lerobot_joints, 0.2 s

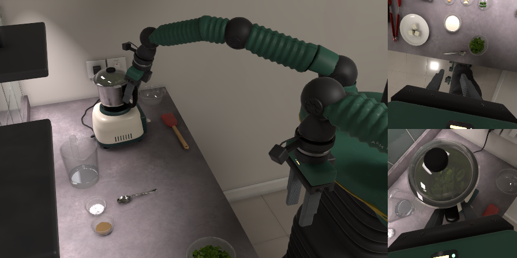R joints 27 66 -21 45 23 49 -8, 637 -599 1096, 31 -22 -92, -59 -81 0, 45. L joints 70 66 114 118 -58 98 56, 387 213 1246, 0 0 -100, 0 -100 0, 48. Torso joints 811. Camera 746 717 1846, -21 -79 -57, -97 26 0
{"right_j1.pos": 27.1, "right_j2.pos": 66.3, "right_j3.pos": -20.7, "right_j4.pos": 44.8, "right_j5.pos": 23.5, "right_j6.pos": 48.9, "right_j7.pos": -8.2, "right_grip.pos": 41, "left_j1.pos": 69.8, "left_j2.pos": 66.4, "left_j3.pos": 113.6, "left_j4.pos": 118.2, "left_j5.pos": -58.0, "left_j6.pos": 97.7, "left_j7.pos": 55.5, "left_grip.pos": 44, "t1.pos": 811.3}

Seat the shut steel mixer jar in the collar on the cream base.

{"right_j1.pos": 27.2, "right_j2.pos": 66.3, "right_j3.pos": -20.6, "right_j4.pos": 44.8, "right_j5.pos": 23.5, "right_j6.pos": 49.0, "right_j7.pos": -8.2, "right_grip.pos": 43, "left_j1.pos": 69.8, "left_j2.pos": 66.4, "left_j3.pos": 113.6, "left_j4.pos": 118.2, "left_j5.pos": -58.0, "left_j6.pos": 97.7, "left_j7.pos": 55.5, "left_grip.pos": 44, "t1.pos": 811.3}
